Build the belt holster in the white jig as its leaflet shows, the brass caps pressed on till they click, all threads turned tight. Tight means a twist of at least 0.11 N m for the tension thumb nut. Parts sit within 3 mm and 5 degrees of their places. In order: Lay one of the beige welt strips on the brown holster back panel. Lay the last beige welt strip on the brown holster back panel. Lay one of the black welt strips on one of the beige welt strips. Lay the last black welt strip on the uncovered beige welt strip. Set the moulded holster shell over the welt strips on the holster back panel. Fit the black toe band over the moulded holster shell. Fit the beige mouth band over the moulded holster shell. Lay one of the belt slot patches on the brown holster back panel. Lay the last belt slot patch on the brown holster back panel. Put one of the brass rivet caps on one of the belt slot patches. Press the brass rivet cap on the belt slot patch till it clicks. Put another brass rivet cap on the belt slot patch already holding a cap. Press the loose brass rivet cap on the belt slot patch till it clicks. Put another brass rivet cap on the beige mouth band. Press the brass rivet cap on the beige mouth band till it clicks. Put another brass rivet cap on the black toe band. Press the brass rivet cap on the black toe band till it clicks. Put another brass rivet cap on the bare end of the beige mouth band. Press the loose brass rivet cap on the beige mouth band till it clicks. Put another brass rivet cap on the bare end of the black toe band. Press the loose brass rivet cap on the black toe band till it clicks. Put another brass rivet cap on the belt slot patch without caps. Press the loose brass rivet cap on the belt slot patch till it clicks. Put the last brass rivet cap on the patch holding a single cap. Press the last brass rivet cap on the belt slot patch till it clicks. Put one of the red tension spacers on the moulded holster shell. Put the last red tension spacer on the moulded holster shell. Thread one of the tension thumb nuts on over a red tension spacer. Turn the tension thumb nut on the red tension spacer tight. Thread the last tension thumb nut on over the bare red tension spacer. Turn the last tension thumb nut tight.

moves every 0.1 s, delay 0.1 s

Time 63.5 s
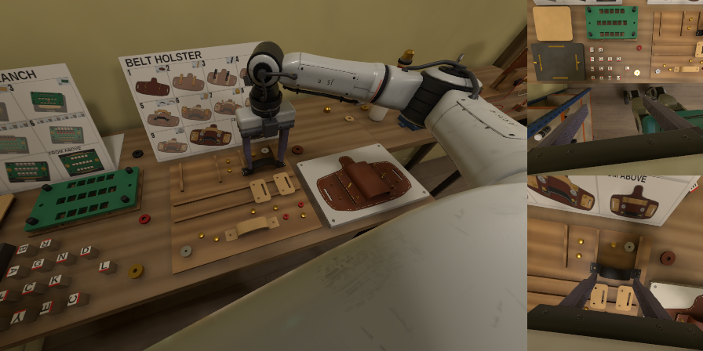C552 R504610346500600500595500531094e577548328 L409546249500600500590500544128e380512189 E475552

R497516507
R499516503
R500511500
R500505500
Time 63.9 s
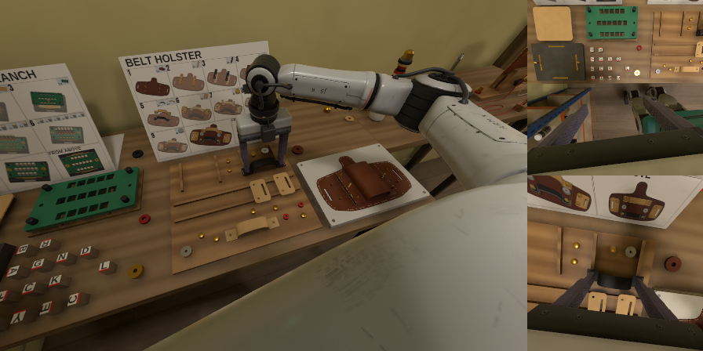C552 R503617348500600500595500531096e575551328 L409546249500600500590500544128e380512189 E475552

hold
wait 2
R500500500500500500460
R500500500500500500460
R500500500500500500460
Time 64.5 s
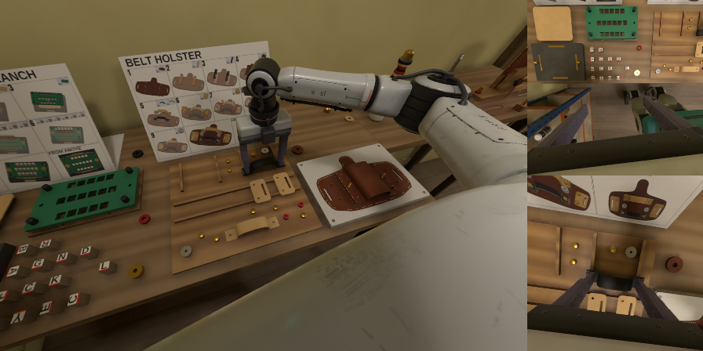C552 R503617348500600500595500531096e575552328 L409546249500600500590500544128e380512189 E475552

R500500500500500500460
R500500500500500500490
R500500500500500500490
R500498500500500500490
R500493500
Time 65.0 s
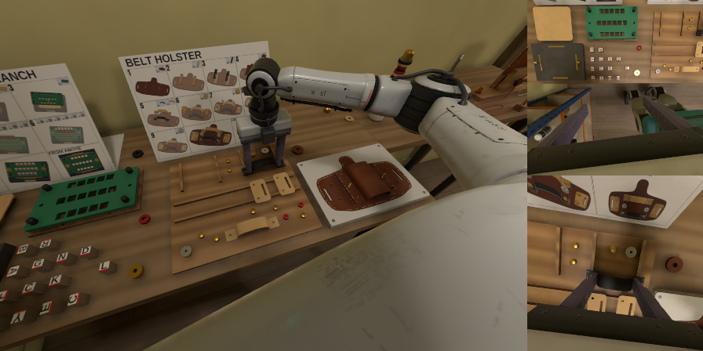C552 R503617348500600500595500531080e575552328 L409546249500600500590500544128e380512189 E475552

R500485500e499490502
R500475500
R508470498
R522470493
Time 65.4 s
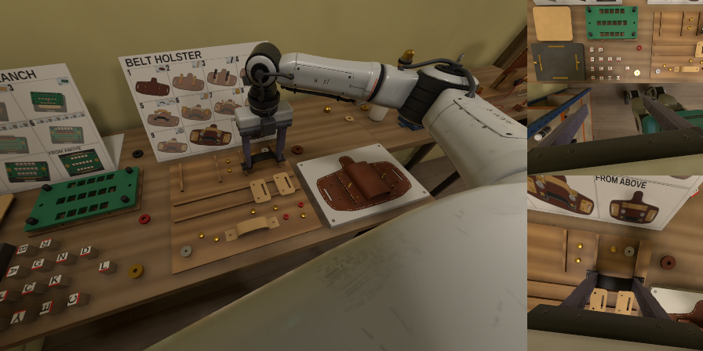C552 R503611348500600500595500531080e575548328 L409546249500600500590500544128e380512189 E475552

R537478487
R551490483
R559498480
R560500479
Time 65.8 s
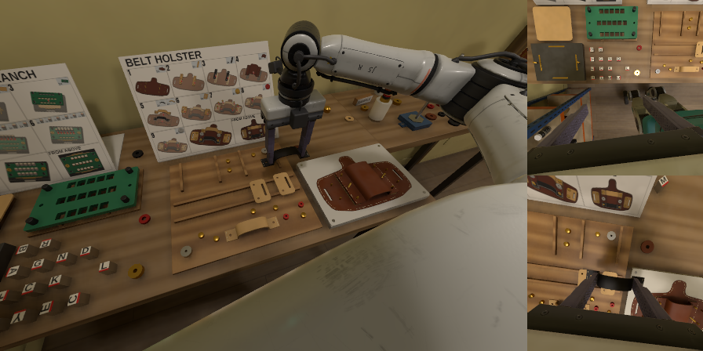C552 R521602343499600501595500530080e591544324 L409546249500600500590500544128e380512189 E475552

R560501479
R561501479
R561500479
R560500479
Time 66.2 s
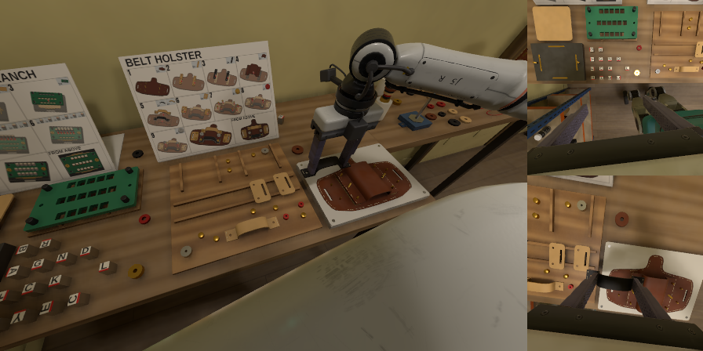C552 R548602334499600501595500531080e615541308 L409546249500600500590500544128e380512189 E475552

R558501480
R555501481499499499500
R545503484
R530507490
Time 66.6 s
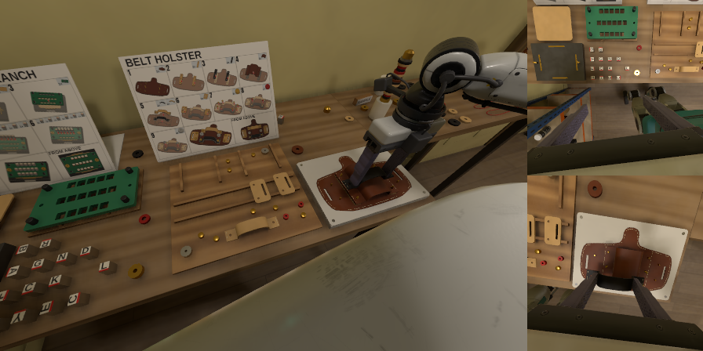C552 R573602325500600500595500531080e632535283 L409546249500600500590500544128e379512189 E475552

R515509495e505500485
R506507499e501502496
R501503500
R500501500
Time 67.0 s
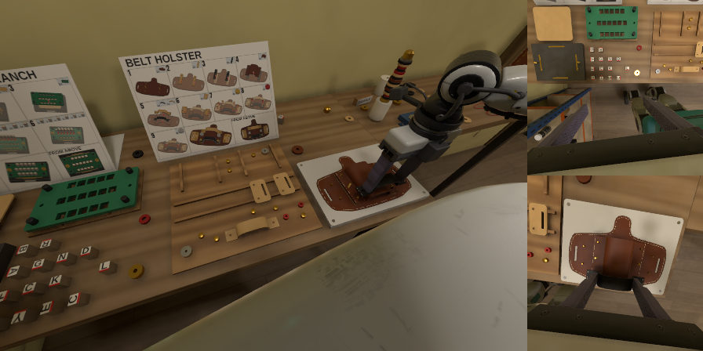C552 R579605323500600500595500531080e635533274 L409546249500600500590500544128e379512189 E475552

hold
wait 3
R500502500
R500505500
R500509500
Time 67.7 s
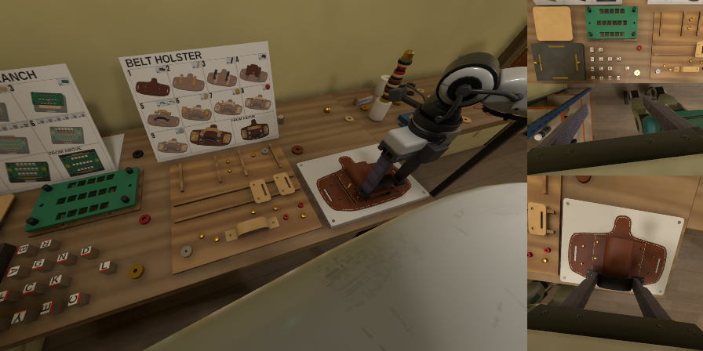C552 R579606323500600500595500531080e635533274 L409546249500600500590500544128e379512189 E475552

R500512500
R500514500
R500514500
R500510500
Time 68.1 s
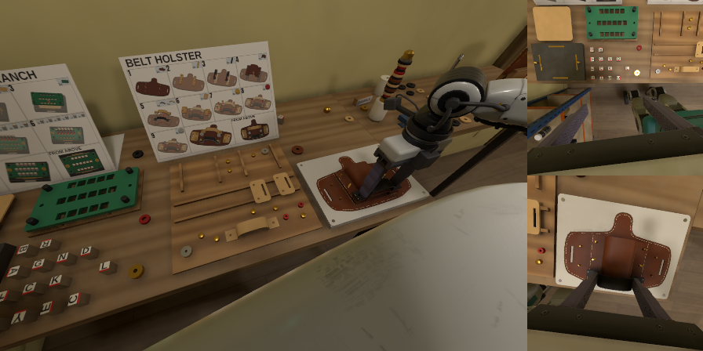C552 R579612323500600500595500531080e635533275 L409546249500600500590500544128e379512189 E475552

R500505500
hold
hold
hold
R500500500500500500510
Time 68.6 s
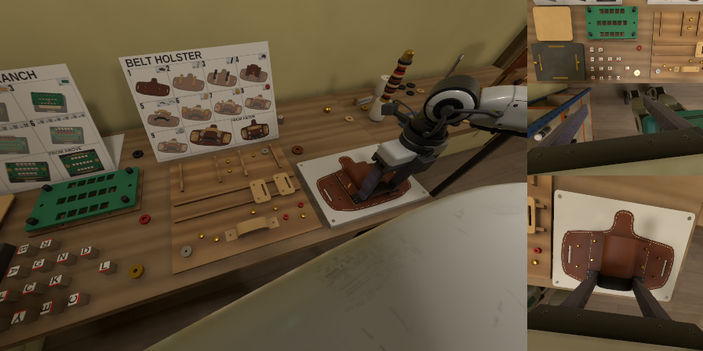C552 R579614323500600500595500531080e635533275 L409546249500600500590500544128e379512189 E475552

R500500500500500500504
R500497500
R500492500
R498484500
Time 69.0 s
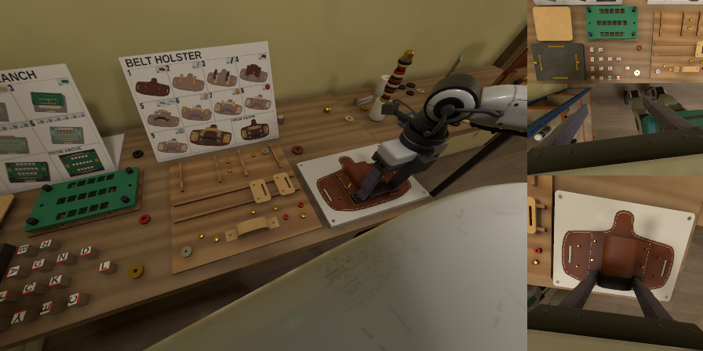C552 R579613323500600500595500531084e635533275 L409546249500600500590500544128e379512189 E475552

R493477498
R480478493
R463486488
R449494484
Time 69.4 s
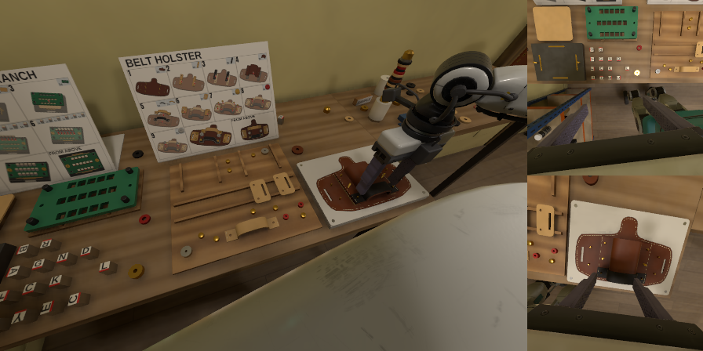C552 R572604321500600500595500531084e634533276 L409546249500600500590500544128e379512189 E475552

R441499481
R439501479
R438500479
R438500479e447514558
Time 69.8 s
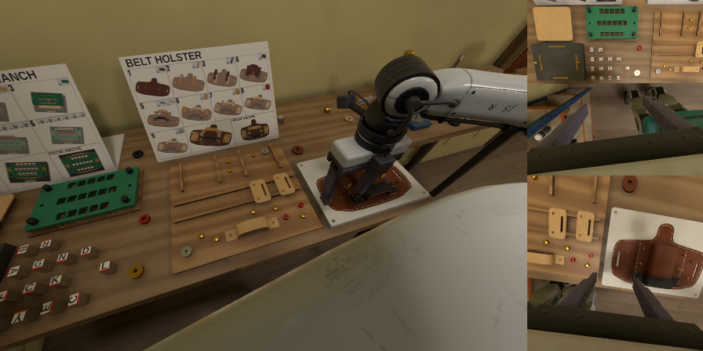C552 R547604312501600500595499532084e623540298 L409546249500600500590500544128e379512189 E475552

R438500479e438511553
R438500480500501501500e430510545
R437500480e426508537
R439502480e428505527
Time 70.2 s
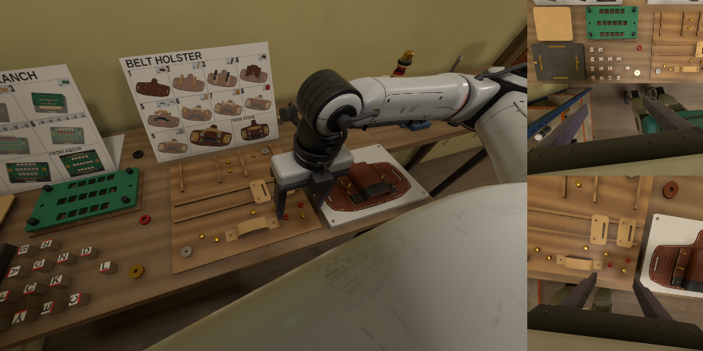C552 R520604303501600500595499531084e595546322 L409546249500600500590500544128e379512189 E475552

R443506480e433507517
R456511485
R477518491
R492518497
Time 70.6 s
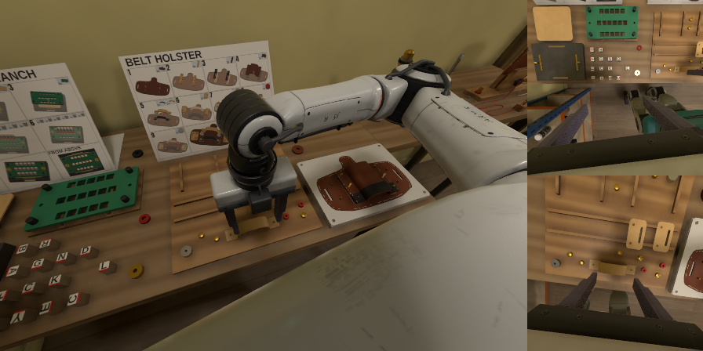C552 R499607296501600500595499531084e566548330 L409546249500600500590500544128e380511189 E475552

R498511500
R500504500
R500501500
hold
